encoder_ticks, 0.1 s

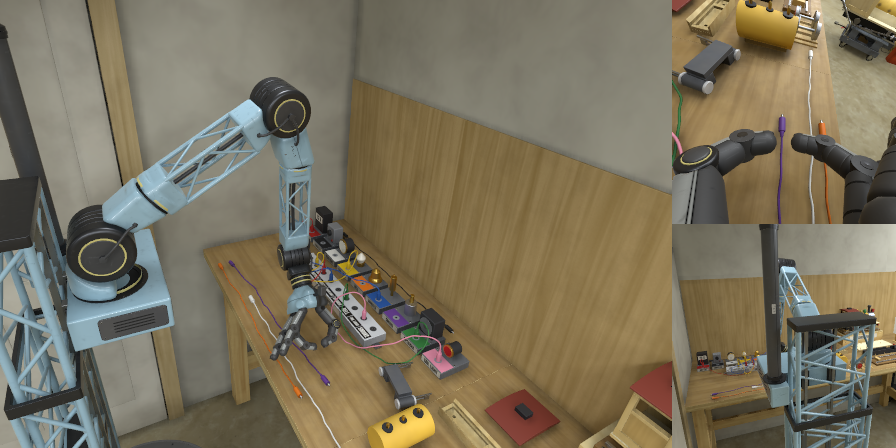R joints 1 53 8 125 -82 58 -104, 532 -155 82, -3 -77 -63, -98 -9 16, 16, tips 0 -21 158, 30 125 157, 0 18 160, -30 125 157. Torso joints 664. Base. Camera 112 -981 973, 42 77 -47, 89 -46 5
2057,2647,2144,3472,1115,2703,862,16,0,-21,158,30,125,157,0,18,160,-30,125,157,664,0,0,2048

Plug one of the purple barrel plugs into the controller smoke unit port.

2054,2658,2142,3469,1110,2701,873,15,0,-21,157,30,125,157,0,18,160,-30,125,157,664,0,0,2048
